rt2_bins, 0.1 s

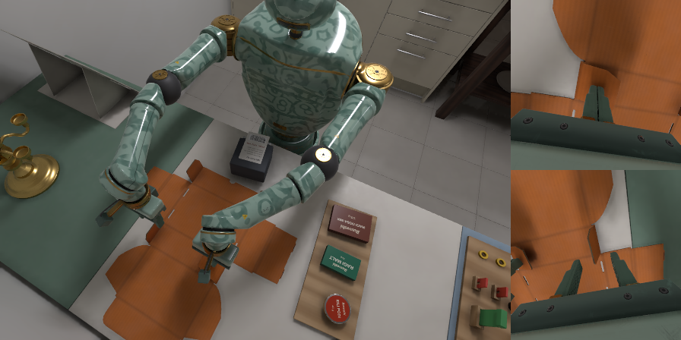R 727 -144 98, 12 2 -99, 1 -100 -2, 50. L 739 58 36, 24 -7 -97, 0 -100 7, 0. Base. Camera 792 211 803, -42 -21 -88, -47 88 1

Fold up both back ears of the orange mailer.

0 127 127 128 127 128 128 139 128 131 140 131 128 129 236 128 128 128
